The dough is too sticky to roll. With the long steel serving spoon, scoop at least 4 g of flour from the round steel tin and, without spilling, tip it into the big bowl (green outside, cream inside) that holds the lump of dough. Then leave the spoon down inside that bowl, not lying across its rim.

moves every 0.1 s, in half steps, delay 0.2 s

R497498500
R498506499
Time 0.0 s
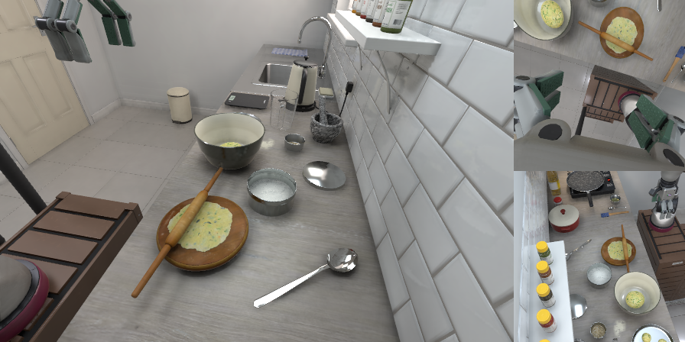C540 R433532362499600501484501401112

R504520495500498500500
R515544492500494500500
R527568487500490500500
R538582480500488500500
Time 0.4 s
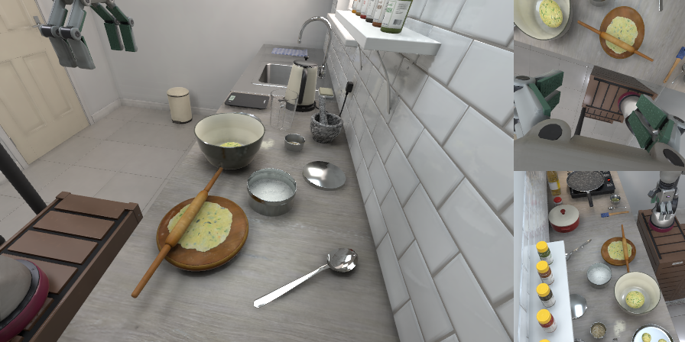C540 R434535361499600501485501401112

R547586477498486499500
R555586474500486497500
R560582470500488497500
R566574467500488497500
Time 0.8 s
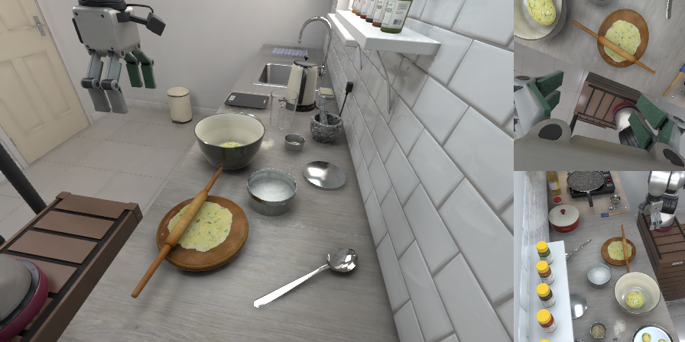C540 R442551358498600500493500400112

R571568467500486497487
R576564465498486499500
R577560464498488499468
R581554462500488497500
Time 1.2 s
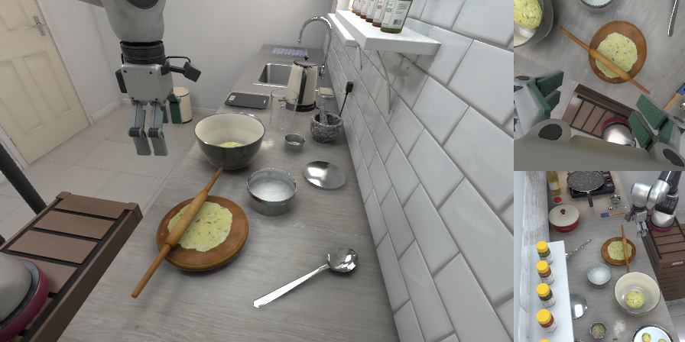C540 R459569351499600501504501400112

R585550460500486497460
R588546460500486497460
R588544460498488496463
R589540458498488496500
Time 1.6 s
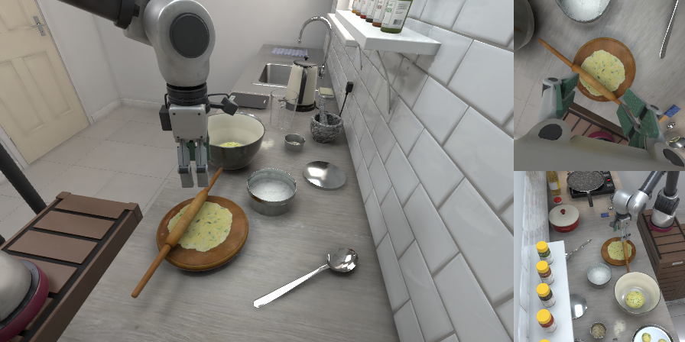C540 R477582343498600501513501401065

R592540458498486499486
R592538458498486499500
R592536458500488497500
R592534458500488497500
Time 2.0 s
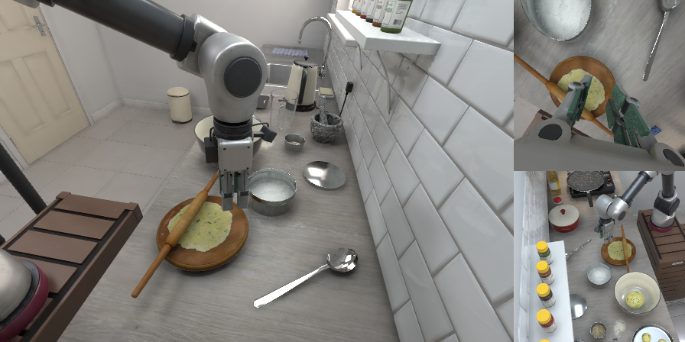C540 R496591334498600500523501403036

R593536457500486497500
R592540458500486497500
R591542460500488497500
R587546461498488499500
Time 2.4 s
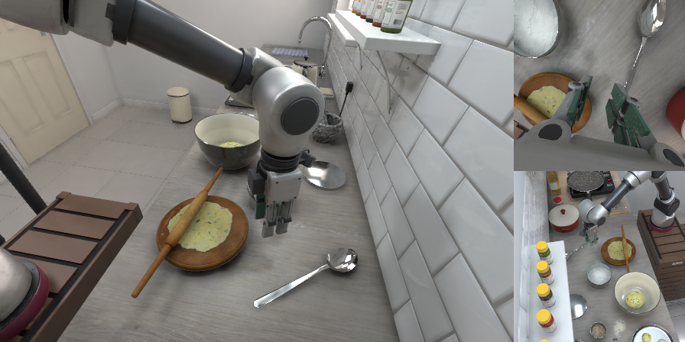C540 R516599325499600501532501405036

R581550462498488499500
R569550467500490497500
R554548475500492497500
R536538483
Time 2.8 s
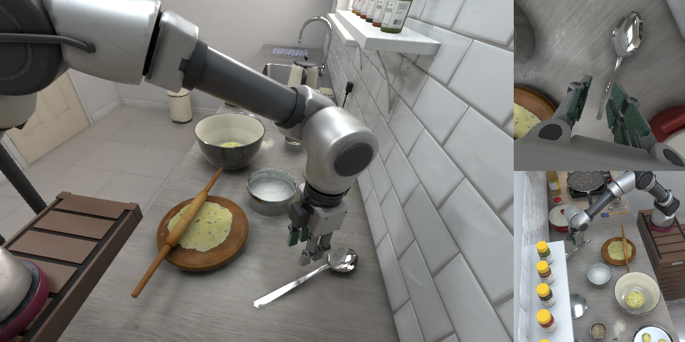C540 R534610317499600500540501408036

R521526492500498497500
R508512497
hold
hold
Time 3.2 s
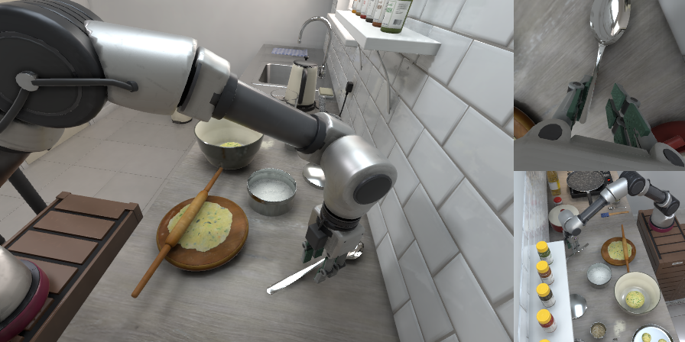C540 R541618314499600500543501410036

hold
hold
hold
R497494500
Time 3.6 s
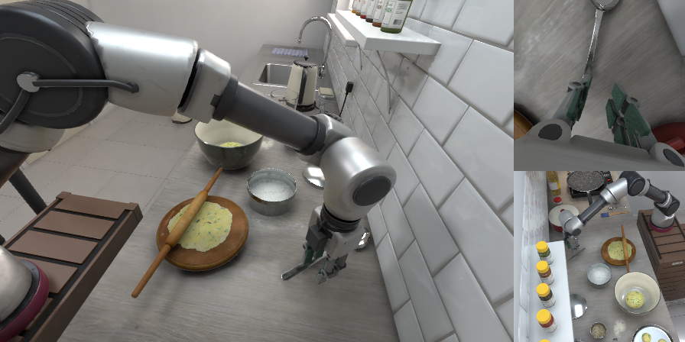C540 R541618314500600500543500410036

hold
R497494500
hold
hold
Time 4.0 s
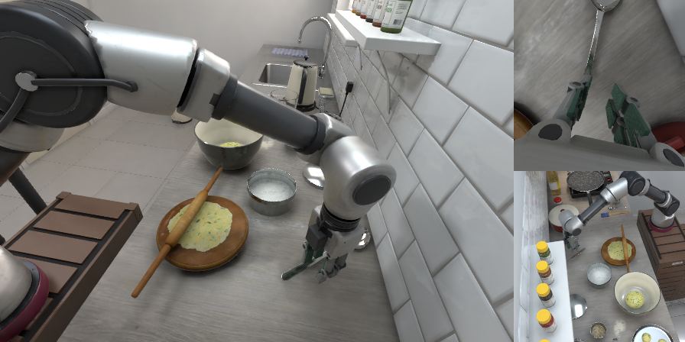C540 R541618314500600500543500410036

R500496503500500500492
R512488511506498500500
R527482521513498501500
R543484532520496501500
R557488541527496502500
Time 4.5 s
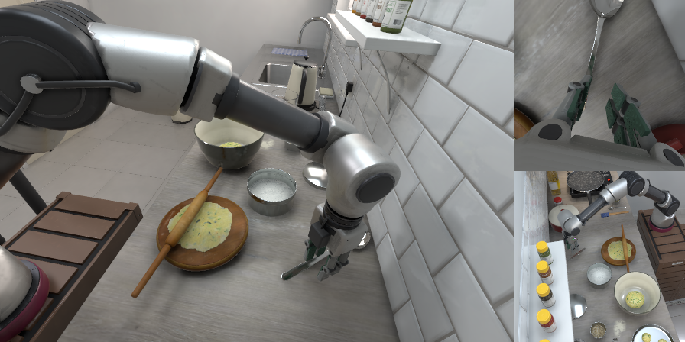C540 R543616316500600503543503410036

R552498540527496502500
R539508531523498501500
R521510521517498499500
R511506512511498499500
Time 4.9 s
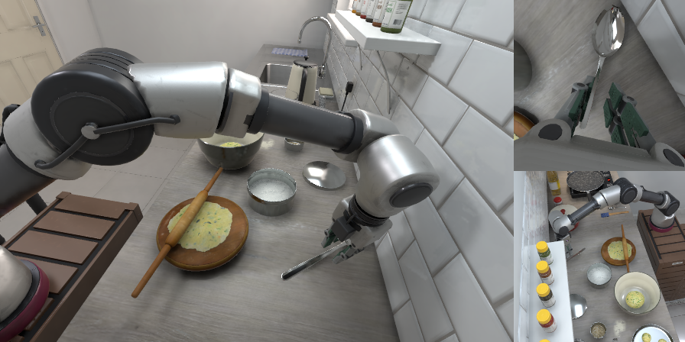C540 R554615324498598520546518413028

hold
hold
hold
R498498499
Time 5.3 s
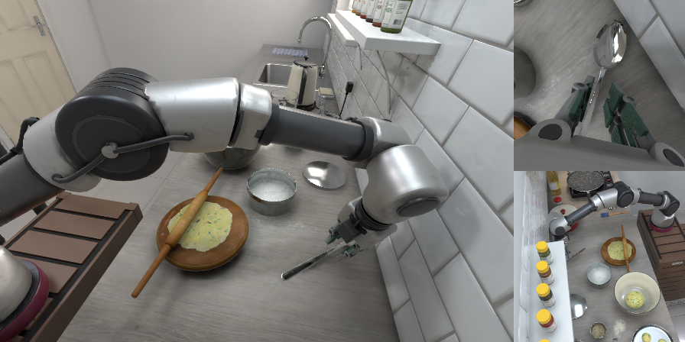C540 R556617326497597526547524415028

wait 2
R498504506
R496512510500498500500
R497522513
R497526513501498498500
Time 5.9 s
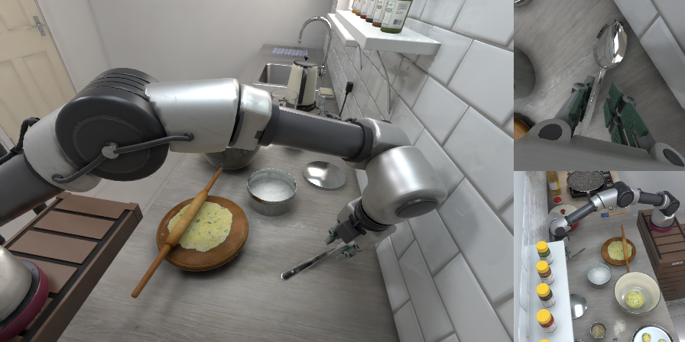C540 R556618327497597526547524415028

R496524510
R496518507
R498512506
R499506504
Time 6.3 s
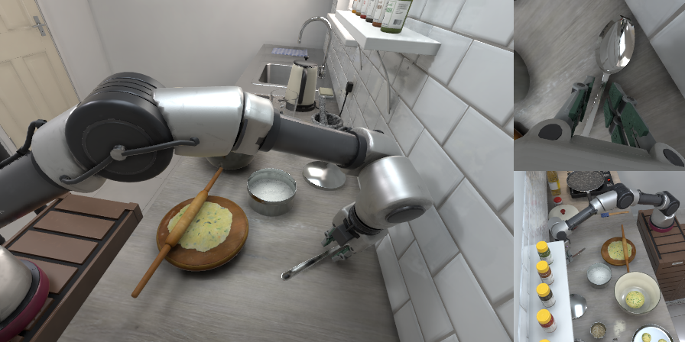C540 R556623329497596526548524416028

R499502502
hold
R497496500500500500472
R497496500
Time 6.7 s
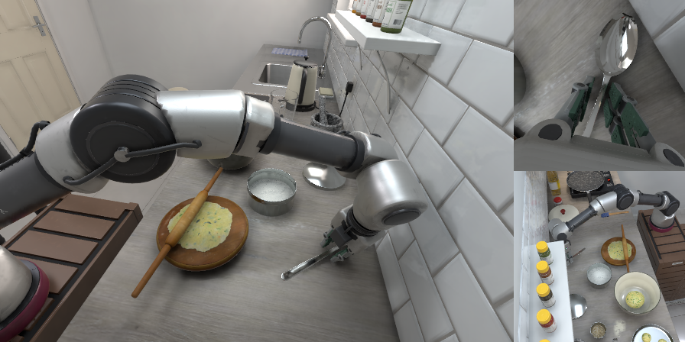C540 R556626330498596526548524416028

hold
hold
hold
hold
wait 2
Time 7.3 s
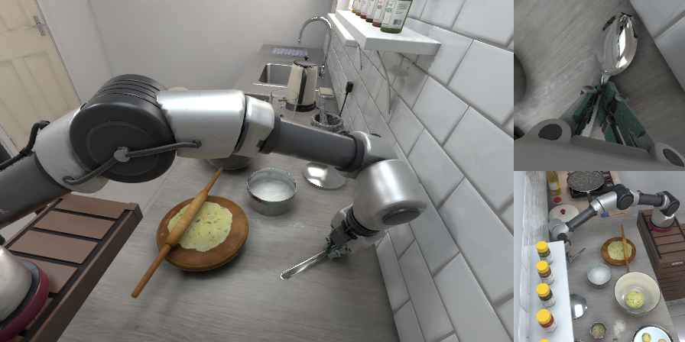C540 R556626330497596526548524416009

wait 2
R497488500
R497478500499500502500
R496458499497496503500
R491438498495492503500
R480422499490484505500
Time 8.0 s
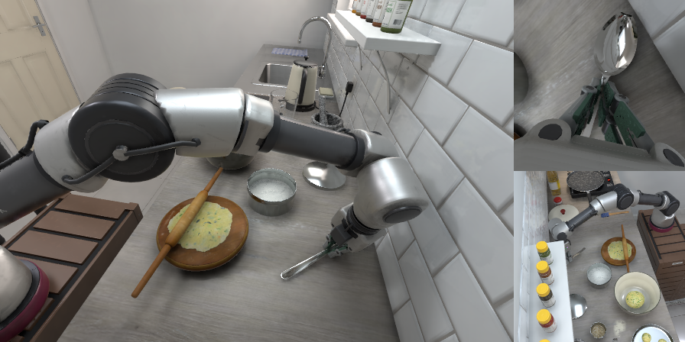C540 R556624330497596526548524416009

R469416499486474507500
R465426501483470507500
R462440501483468507500
R461452506482466505500
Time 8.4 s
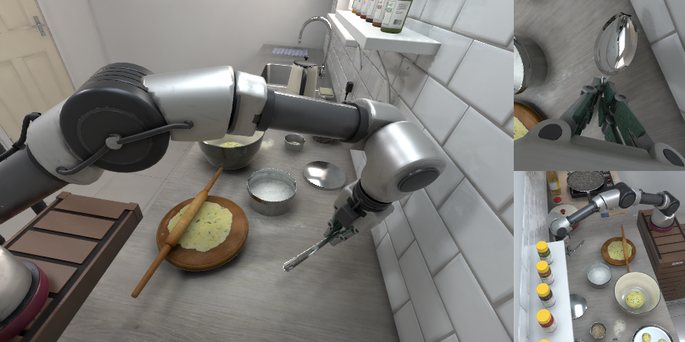C540 R552610330491598519557521420009

R461458506482466505500
R460462510480466504500
R461466511479466506500
R460466518478468504500
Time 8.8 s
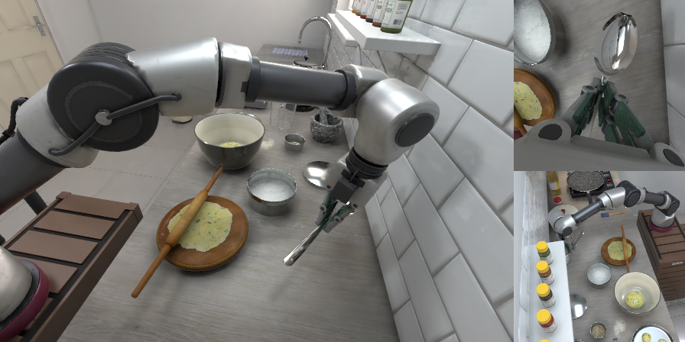C540 R545600330486599506572514432009

R459470520478468504500
R459470523476468503500
R461474524476470503500
R462476528476472503500
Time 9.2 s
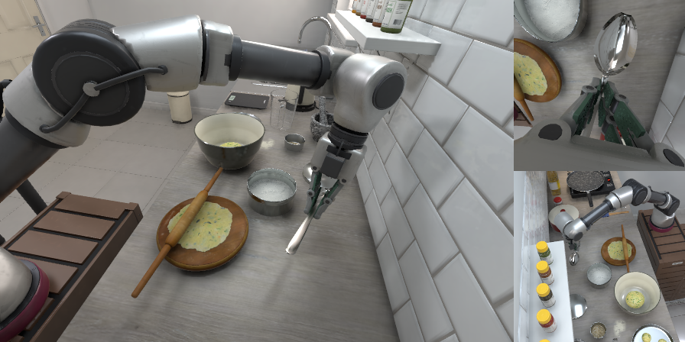C540 R536593334484597485587507452009

R461478530473472503500
R463480534472474502500
R464484535472476502500
R466490536469478502500
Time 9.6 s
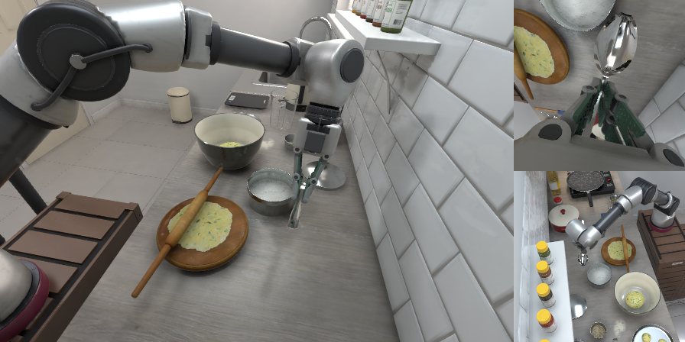C540 R528588340487592464596502470009

R467494538468480504500
R470500540468484504500
R476504537468488504500
R481508531472492502500
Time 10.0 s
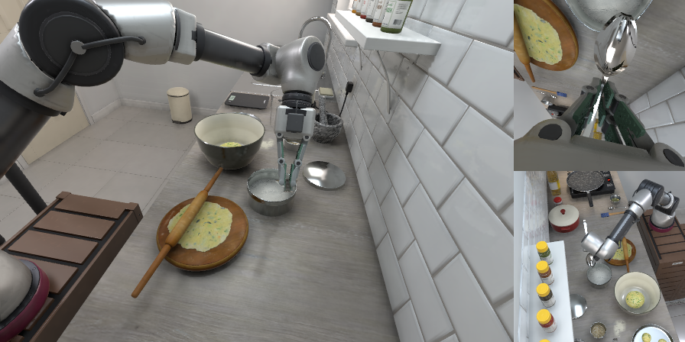C540 R522587347494582443599498487009

R485508524477494502500
R490506515483498501500
R492502509490500499500
R497500503497500500500
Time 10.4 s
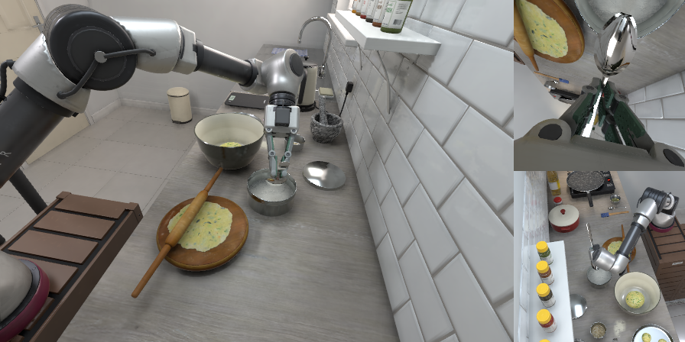C540 R518589354497568427600498494009

hold
R497496497500500500500
hold
hold
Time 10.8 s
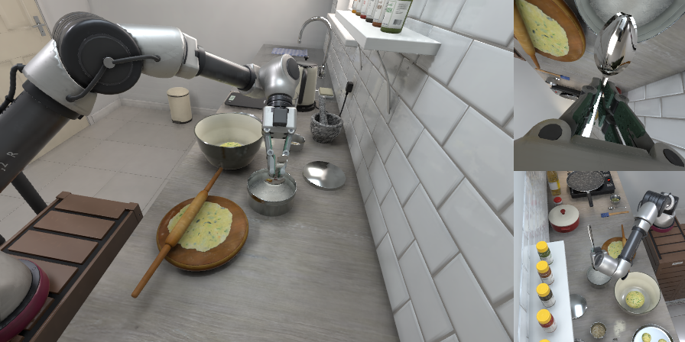C540 R517589356497565424600498495009

R497504500
R497514500
R494530500497500500500
R493542502
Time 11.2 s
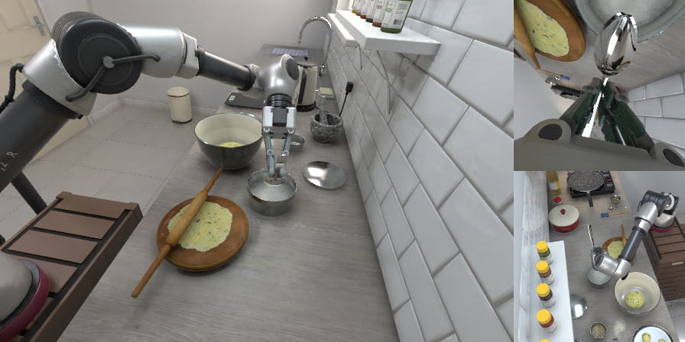C540 R517589356497564424600498495009

R493548502
R494546500506500500500
R496542502517500499500
R498538506527500497500
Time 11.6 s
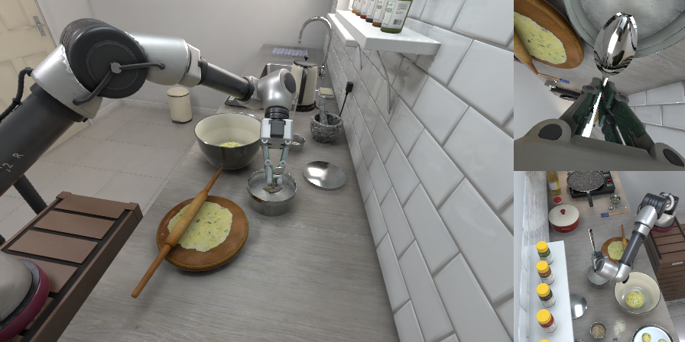C540 R516599356497563423600498495009

R499530513532500496500
R499524520537500497500
R499522526537500497500
R499520528532500496500
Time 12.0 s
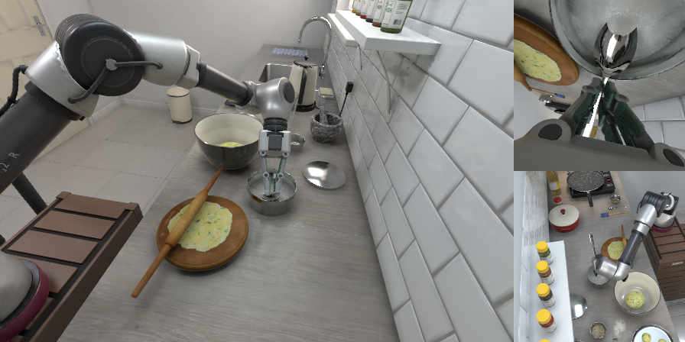C540 R516608358498575434600498494009

R500516527528500498500
R500510521527500497500
R499498504530500497500
R496488486532500496500
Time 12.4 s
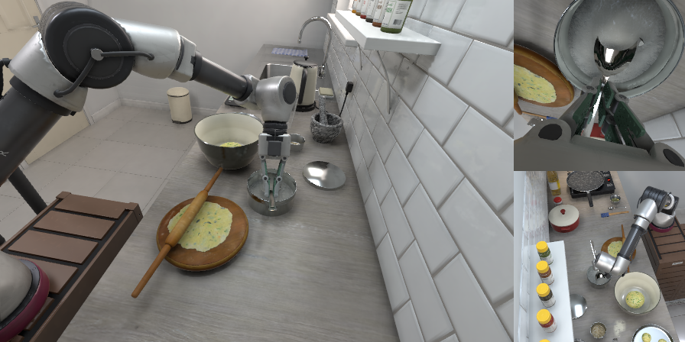C540 R517613364499588453600497493009

R496480478537500497500
R496480478538500496500
R496480478537500497500
R495482475535500496500
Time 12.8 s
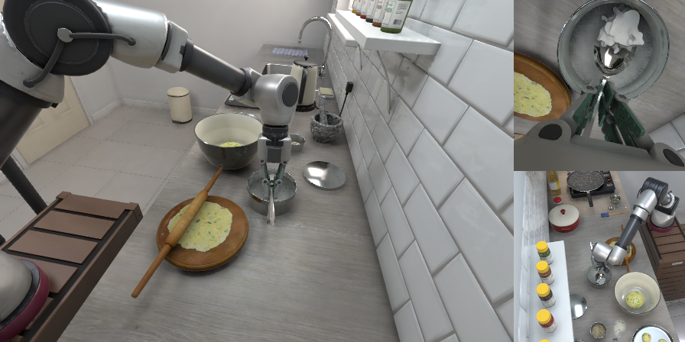C540 R516612363501597475600497493009

R495480475535500496500
R494478476532500496500
R496482483524500500500
R498488487516500500500
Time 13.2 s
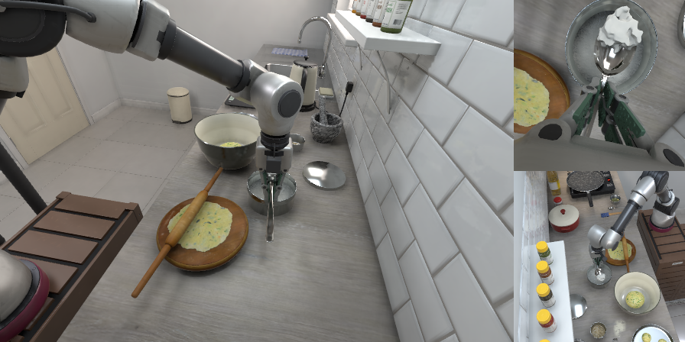C540 R516609358504600501600496492009

R498492493
hold
hold
hold
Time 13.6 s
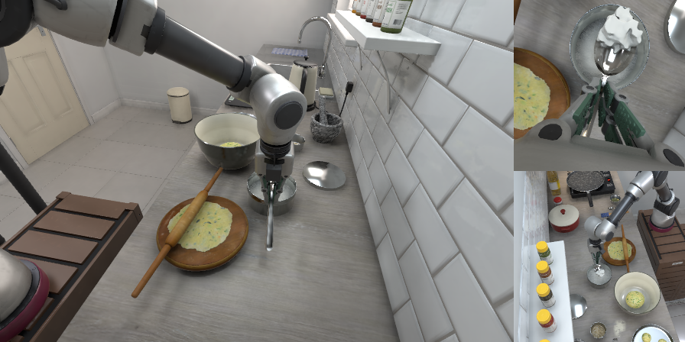C540 R516607356504599514600497492009

R497496500501500498500
hold
R498492499
R498486499
